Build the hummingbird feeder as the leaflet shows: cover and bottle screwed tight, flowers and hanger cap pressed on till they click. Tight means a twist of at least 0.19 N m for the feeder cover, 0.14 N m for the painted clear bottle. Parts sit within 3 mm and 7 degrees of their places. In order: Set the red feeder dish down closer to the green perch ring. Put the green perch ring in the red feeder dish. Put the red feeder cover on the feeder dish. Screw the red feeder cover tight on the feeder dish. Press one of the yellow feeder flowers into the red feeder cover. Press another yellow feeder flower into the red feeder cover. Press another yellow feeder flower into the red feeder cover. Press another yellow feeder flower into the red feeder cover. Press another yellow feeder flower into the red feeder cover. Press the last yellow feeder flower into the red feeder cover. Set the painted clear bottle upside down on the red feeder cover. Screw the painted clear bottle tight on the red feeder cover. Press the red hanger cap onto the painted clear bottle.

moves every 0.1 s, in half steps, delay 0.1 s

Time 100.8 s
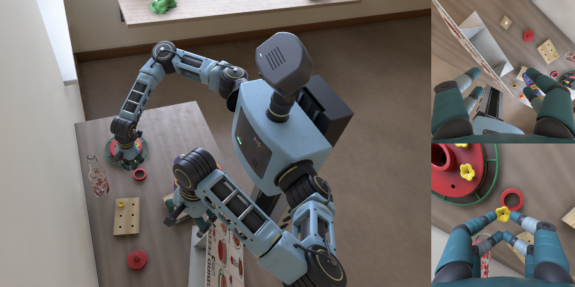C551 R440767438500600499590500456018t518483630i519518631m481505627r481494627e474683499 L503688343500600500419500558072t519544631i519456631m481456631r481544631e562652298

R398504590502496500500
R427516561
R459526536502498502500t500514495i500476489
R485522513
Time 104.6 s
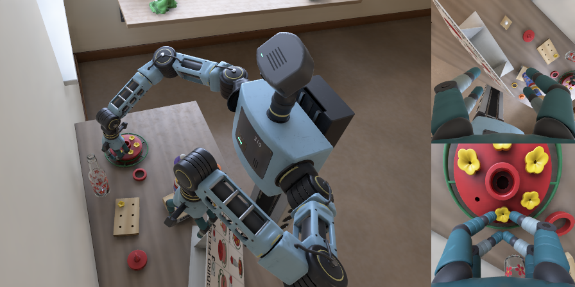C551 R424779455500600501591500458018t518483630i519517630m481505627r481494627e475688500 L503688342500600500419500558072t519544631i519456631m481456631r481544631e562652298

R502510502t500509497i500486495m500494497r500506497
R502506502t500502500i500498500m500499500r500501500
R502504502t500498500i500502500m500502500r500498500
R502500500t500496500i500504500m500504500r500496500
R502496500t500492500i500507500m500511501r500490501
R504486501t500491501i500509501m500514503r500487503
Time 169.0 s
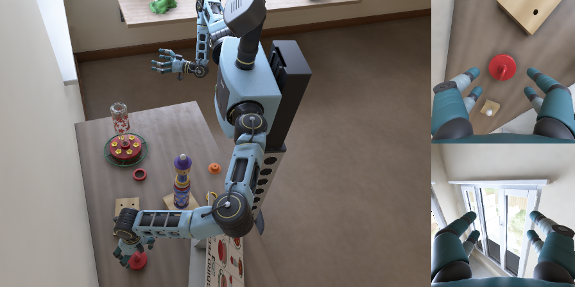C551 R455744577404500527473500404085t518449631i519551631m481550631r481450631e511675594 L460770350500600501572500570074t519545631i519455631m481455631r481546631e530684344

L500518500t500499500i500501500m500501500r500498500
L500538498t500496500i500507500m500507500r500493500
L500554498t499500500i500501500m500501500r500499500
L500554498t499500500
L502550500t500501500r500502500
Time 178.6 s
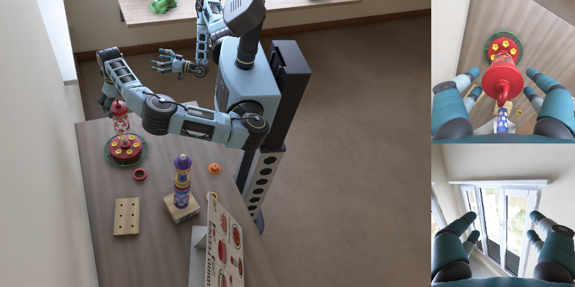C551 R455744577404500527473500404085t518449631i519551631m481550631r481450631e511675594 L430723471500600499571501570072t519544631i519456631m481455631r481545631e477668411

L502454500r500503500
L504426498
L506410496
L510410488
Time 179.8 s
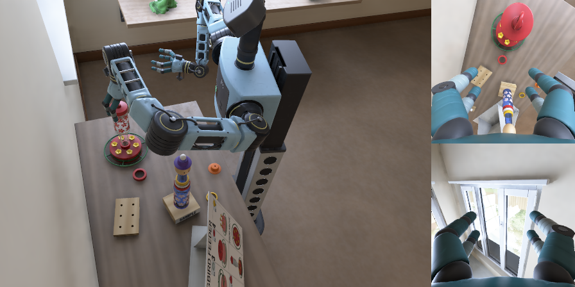C551 R455744577404500527473500404085t518449631i519551631m481550631r481450631e511675594 L443703447498600500572501570080t519548631i519452631m481452631r481548631e486658383

L538504437
L521502463
hold
hold
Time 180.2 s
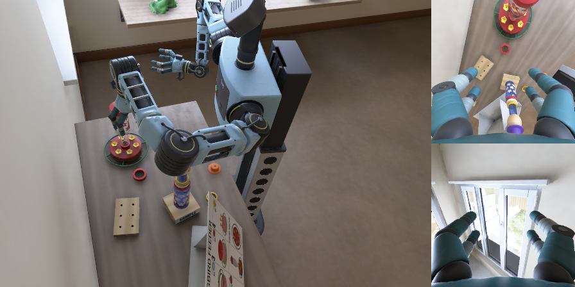C551 R455744577404500527473500404085t518449631i519551631m481550631r481450631e511675594 L450704434499600500572501570080t519548631i519452631m481452631r481548631e493659371

hold
hold
L504500498
hold
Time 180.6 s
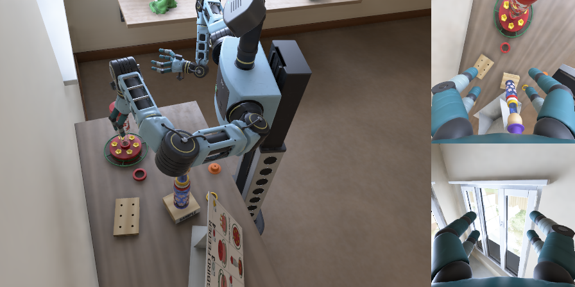C551 R455744578404500527473500404085t518449631i519551631m481550631r481450631e511675594 L450704434500600499572501570080t519548631i519452631m481452631r481548631e493659371

hold
hold
hold
hold
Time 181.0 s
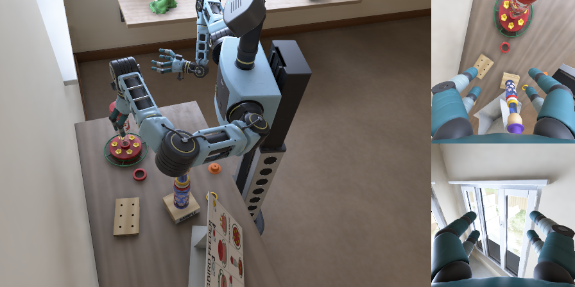C551 R455744577404500527473500404085t518449631i519551631m481550631r481450631e511675594 L451704434500600499571501570080t519548631i519452631m481452631r481548631e493659371

hold
hold
hold
hold
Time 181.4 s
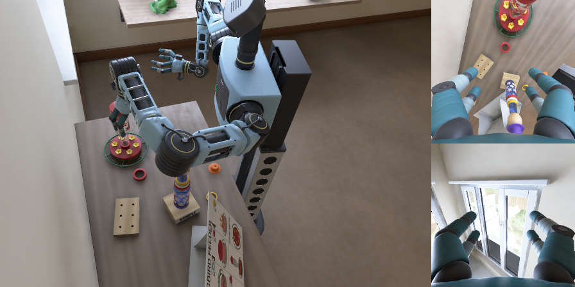C551 R455744577404500527473500404085t518449631i519551631m481550631r481450631e511675594 L451704434500600499571501570080t519548631i519452631m481452631r481548631e493659371

done
